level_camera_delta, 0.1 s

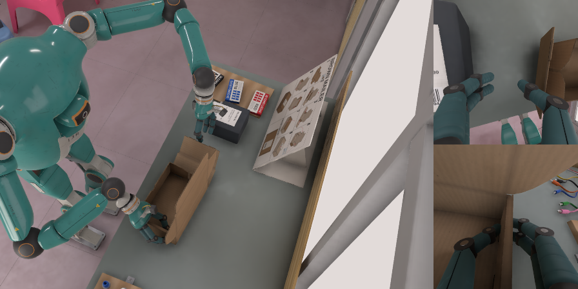R -87 1327 480, 67 63 -40, -34 -22 -92, 4, tips 0 -14 146, 12 9 145, -12 4 144. L 30 1277 848, 4 95 -30, -44 -25 -86, 40, tips 0 29 146, 12 -28 146, -12 -28 146. Base. Camera 1358, 5 84 53, 100 -6 0

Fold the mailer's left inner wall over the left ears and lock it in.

R500502500499499499496t500528484i500482492m500487493 L500500500500500500499t500500500i500500500m500500500 B500500500
